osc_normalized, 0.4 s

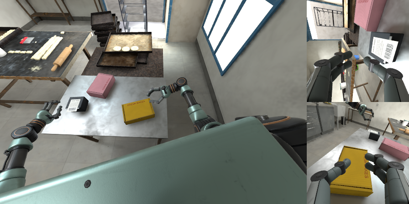R 499 -105 197, 3 93 -36, 97 6 25, 30, tips 0 -24 145, 12 23 146, -12 23 147. L 611 506 201, 90 -20 -37, -37 8 -93, 24, tips 0 21 146, 12 -20 147, -12 -20 147. Base. Camera 119 -16 805, 49 -14 -86, -28 -96 0

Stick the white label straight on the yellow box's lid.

[-0.005, -0.006, -0.205, 0.000, 0.000, 0.000, 0.52, 0.000, 0.000, 0.000, 0.000, 0.000, 0.000, 0.000, 0.000, 0.000, -0.003, -0.004, -0.202, 0.000, 0.000, 0.000, 0.61, 0.000, 0.000, 0.000, 0.000, 0.000, 0.000, 0.000, 0.000, 0.000, 0.000, 0.000, 0.000]
